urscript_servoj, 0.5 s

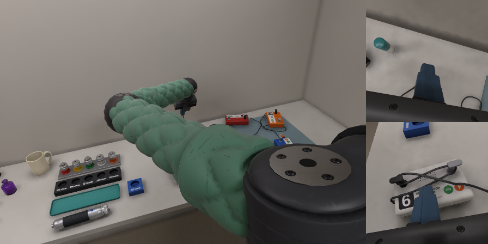R joints 29 -7 -27 69 55 -77 110, 799 232 43, -6 79 -61, 100 8 1, 0. L joints 80 24 -99 64 62 -58 -125, 1062 155 163, 46 7 -89, 7 -100 -5, 0. Torso joints 847. Camera -65 406 845, 82 -18 -54, -27 -96 -8
servoj([0.5052, -0.1232, -0.4635, 1.2115, 0.9577, -1.3467, 1.9260]) # right
rq_move(255) # right
servoj([1.3880, 0.4137, -1.7269, 1.1090, 1.0778, -1.0072, -2.1840]) # left
rq_move(255) # left
set_torso([0.847])

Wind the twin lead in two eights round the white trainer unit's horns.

servoj([0.5043, -0.1227, -0.4692, 1.2013, 0.9481, -1.3453, 1.9268]) # right
servoj([1.4019, 0.5679, -1.7211, 1.1510, 1.1327, -0.9618, -2.3098]) # left
set_torso([0.846])
